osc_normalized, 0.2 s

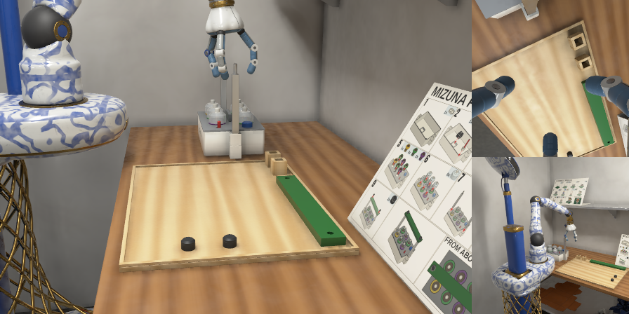R 485 -59 251, 12 -6 -99, 59 -80 12, 82, tips 0 -50 146, 43 24 147, -42 24 147. Base. Camera 315 -1283 394, 14 95 -28, 99 -15 0

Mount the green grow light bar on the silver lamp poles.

[0.026, -0.140, -0.053, -0.017, 0.021, 0.215, -0.17, 0.000, 0.000, 0.000, 0.000, 0.000, 0.000, 0.000, 0.000, 0.000, 0.000, 0.000, 0.000]
